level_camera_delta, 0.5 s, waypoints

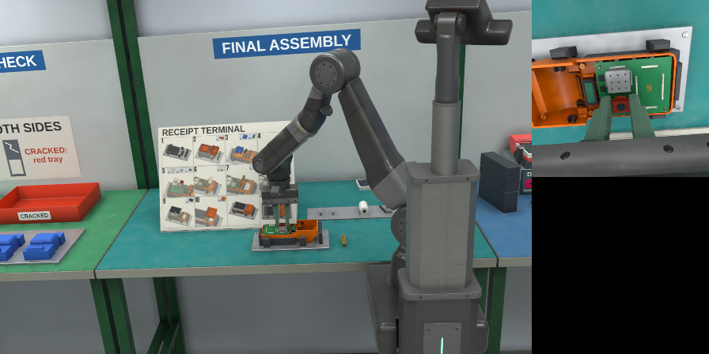R -7 780 1631, 0 100 1, -100 0 6, 20. Base. Camera 840, -3 36 93, 100 7 0

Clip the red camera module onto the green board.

R502489501499501500501 B500500500
